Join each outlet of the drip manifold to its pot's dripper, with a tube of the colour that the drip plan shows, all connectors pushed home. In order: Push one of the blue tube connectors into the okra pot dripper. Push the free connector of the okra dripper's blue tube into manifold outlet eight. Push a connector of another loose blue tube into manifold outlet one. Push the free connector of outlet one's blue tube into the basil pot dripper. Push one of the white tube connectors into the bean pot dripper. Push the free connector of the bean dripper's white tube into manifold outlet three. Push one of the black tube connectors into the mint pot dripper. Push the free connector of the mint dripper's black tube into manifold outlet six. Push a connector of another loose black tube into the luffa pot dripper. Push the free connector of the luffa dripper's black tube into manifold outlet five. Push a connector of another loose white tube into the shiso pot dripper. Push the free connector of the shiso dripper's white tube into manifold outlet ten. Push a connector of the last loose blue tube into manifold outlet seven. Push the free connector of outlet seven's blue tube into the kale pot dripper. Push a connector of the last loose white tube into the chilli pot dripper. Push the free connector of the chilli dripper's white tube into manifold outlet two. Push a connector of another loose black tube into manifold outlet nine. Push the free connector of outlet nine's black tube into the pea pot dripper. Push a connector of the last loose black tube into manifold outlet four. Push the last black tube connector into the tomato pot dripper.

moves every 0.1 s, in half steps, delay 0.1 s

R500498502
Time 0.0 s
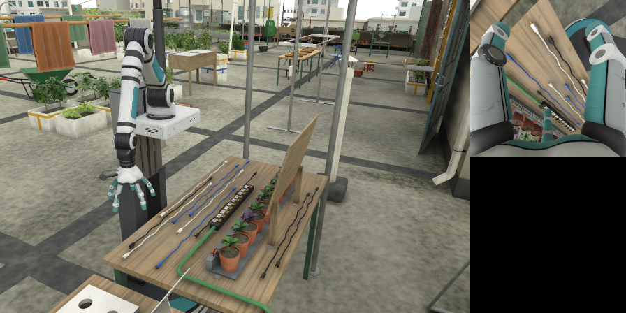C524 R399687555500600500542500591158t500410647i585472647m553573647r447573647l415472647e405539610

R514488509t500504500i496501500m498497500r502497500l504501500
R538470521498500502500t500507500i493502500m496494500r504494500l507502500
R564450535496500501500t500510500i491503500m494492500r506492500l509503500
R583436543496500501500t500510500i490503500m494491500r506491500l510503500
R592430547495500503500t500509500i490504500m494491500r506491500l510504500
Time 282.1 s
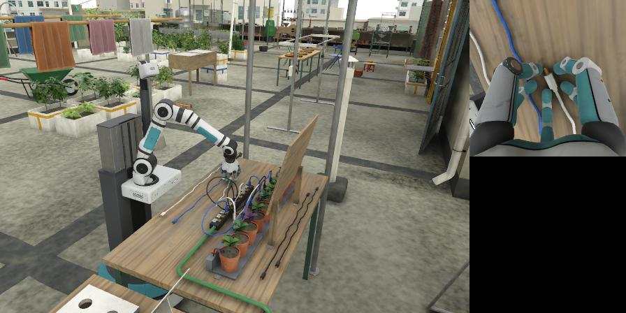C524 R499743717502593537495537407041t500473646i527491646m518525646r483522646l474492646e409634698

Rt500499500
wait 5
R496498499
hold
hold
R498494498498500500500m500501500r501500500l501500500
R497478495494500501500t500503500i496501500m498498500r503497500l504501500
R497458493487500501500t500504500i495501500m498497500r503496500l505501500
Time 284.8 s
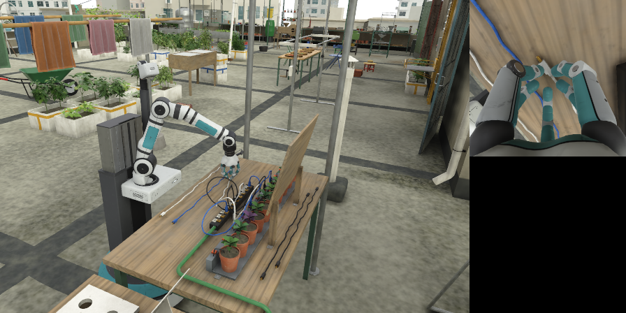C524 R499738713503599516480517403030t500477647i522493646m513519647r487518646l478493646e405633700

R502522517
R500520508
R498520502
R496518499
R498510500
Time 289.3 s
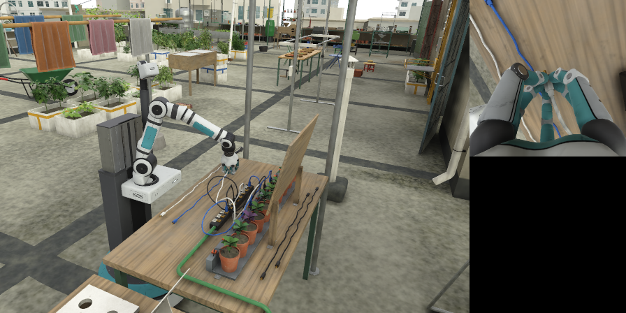C524 R499732715507593536481536409010t500488641i512500645m509510643r491510643l489498645e402632698

R495486493t500523483i453508446m471471458l544510452
R493460484498496498500
R489436467491488496500
R482424445481478494500
R476424425475470490500t500523483i453508445m470472458r529470456
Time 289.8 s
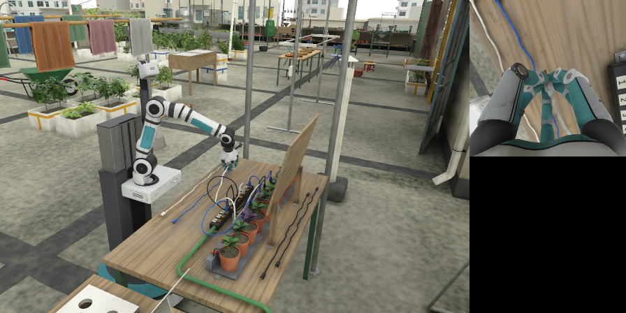C524 R498723710507595532487532406010t500488641i512499645m509510643r491510643l489498645e398631698

R470432413475468490500
R468444405474468490500
R467454400473468492500
R465462398473466492500
R466470394474466490500i453507444m469472458l544511451
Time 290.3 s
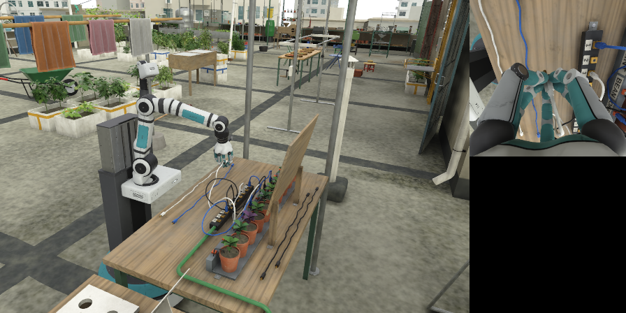C524 R490707685510599511518510402010t500488641i512500645m509510643r491510643l489498645e387629698

R467478392472468490500
R467482392471468492500t500522484r530470456
R465488392473466492500
R465494390474466490500t500527478i455511449m475468459r525468458l544512450
R468498388472468490500
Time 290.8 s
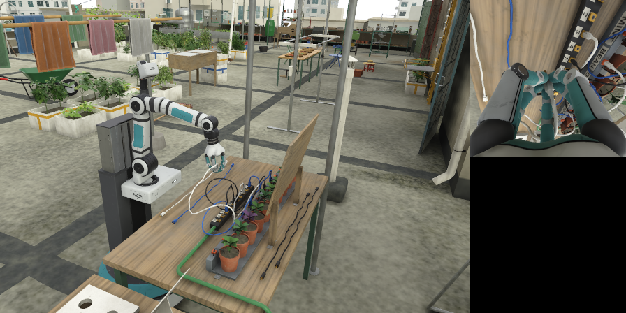C524 R482702655519598492547484413010t500488641i512499645m509510643r491510643l489498645e378628699

R467504390472468490500
R467510390472468490500
R469516389474468490500
R473524392474468490500
R477534392472468490500
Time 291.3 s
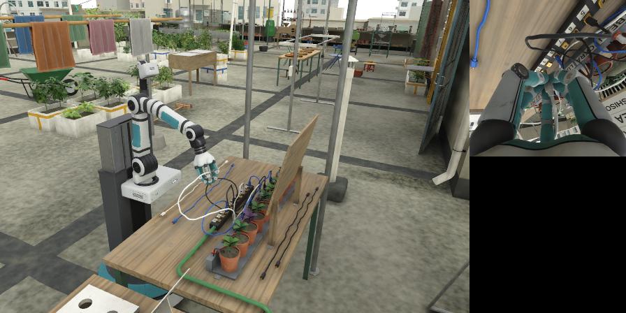C524 R474705622535590475569457441010t500488641i512500645m509510643r491509643l489498645e375628701

R483550402474470490500
R492570416477474493500
R508580436483480494500
R525576461
R539560474
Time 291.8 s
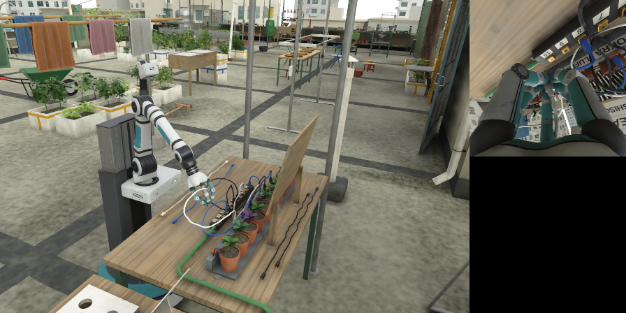C524 R475722602546583469576445465010t500488641i512500645m509510643r491509643l489498645e384629691

R550536478
R548516478
R541502480
R527496488
R511496494
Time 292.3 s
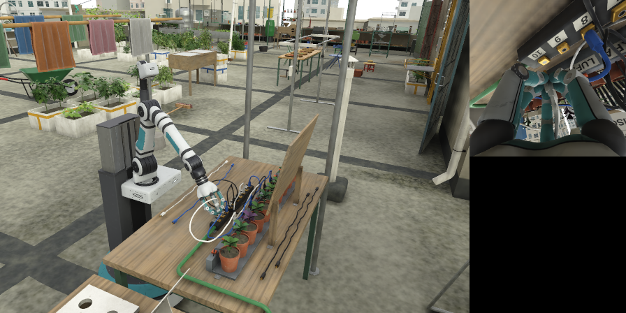C524 R486727597546583469576445465010t500488641i512500645m509510643r491509643l489498645e392631683

R502496500
hold
hold
hold
hold
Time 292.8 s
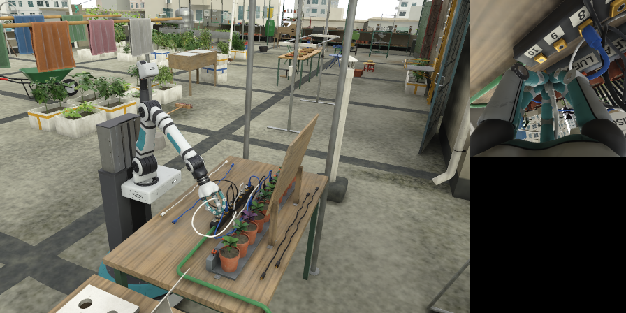C524 R487727597546583468576445465010t500488641i512500645m509510643r491509643l489498645e394631682

hold
hold
hold
hold
hold
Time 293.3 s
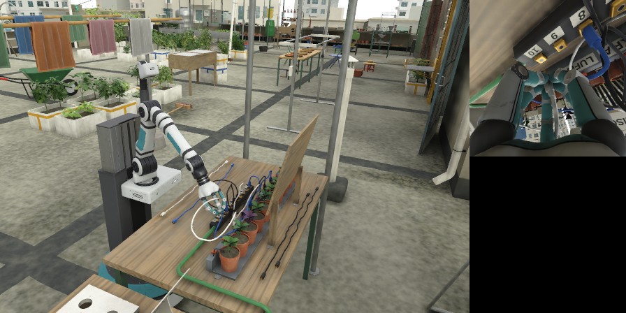C524 R487727597546583469576445465010t500488641i512500645m509510643r491509643l489498645e394631682

hold
hold
hold
hold
hold
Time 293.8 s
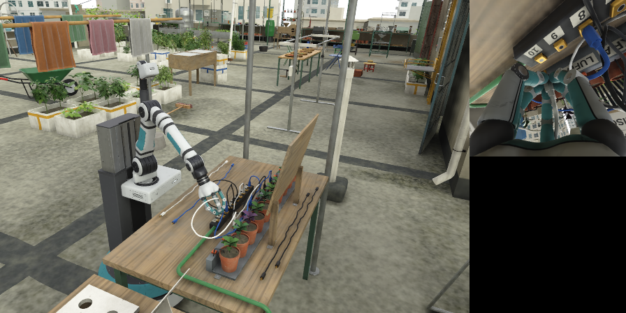C524 R487727597546583468576445465010t500488641i512500645m509510643r491509643l489498645e394631682

R498512500500500502500
R500522500499500504500
R500524500
R498516502
R498514502
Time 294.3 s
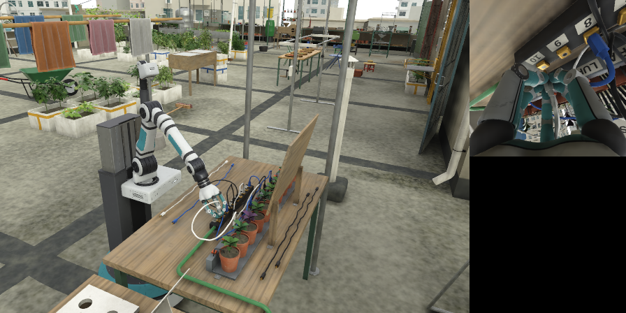C524 R487731597544584468577446465010t500488641i512500645m509510643r491509643l489498645e395632681

R498514500
R500516500
R502518498
R502516498
hold
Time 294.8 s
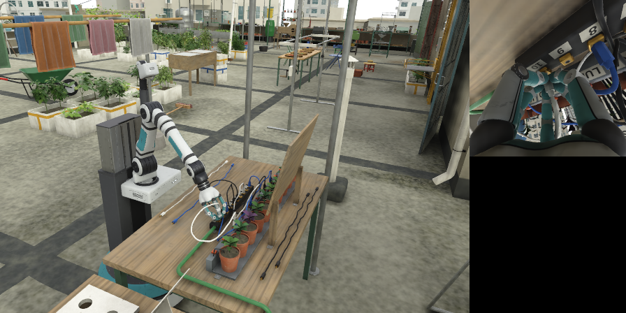C524 R487734597545584468576446465010t500489641i512500645m509510643r491510643l489498645e396633680

hold
R502518498
R503524497
R503530497
R505534497
